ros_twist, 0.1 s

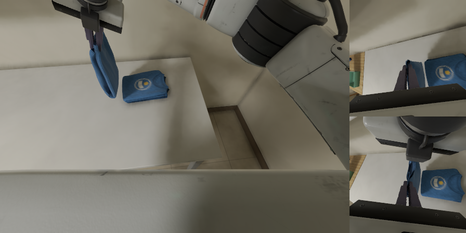R 542 259 1065, 37 51 -78, 23 -86 -45, 7. L 659 286 1070, 26 51 -82, 23 -86 -46, 7. Base. Head 0 58. Camera 139 0 1268, 53 0 -85, 0 -100 0

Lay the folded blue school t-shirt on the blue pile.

right_twist: {linear: {x: 0.009, y: 0.020, z: -0.039}, angular: {x: 0.00, y: 0.00, z: 0.00}}
right_gripper: {position: 0.006}
left_twist: {linear: {x: 0.002, y: 0.022, z: -0.035}, angular: {x: 0.05, y: 0.01, z: 0.01}}
left_gripper: {position: 0.006}
cmd_vel: {linear: {x: 0.000, y: 0.000}, angular: {z: 0.00}}
head: {pan: 0.00, tilt: 0.00}
